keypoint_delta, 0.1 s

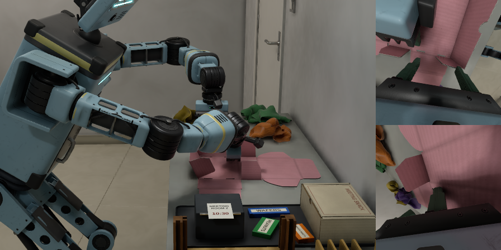R 151 647 1685, 3 75 66, -3 66 -75, 0. L 80 578 1722, -1 100 0, -100 -1 4, 87. Base. Camera 662, 0 30 95, 100 0 0

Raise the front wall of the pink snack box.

R500514501500501500499506492 L517508501508501499499499500 B500500500
